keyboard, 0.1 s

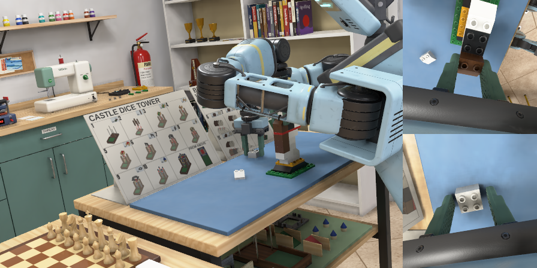R 125 479 1657, 0 100 1, 85 1 -53, 48. L 198 329 1441, 0 100 0, 71 0 -71, 31. Base. Camera 1328, -3 23 97, 99 12 0

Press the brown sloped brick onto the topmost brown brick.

R> x40 L> z17
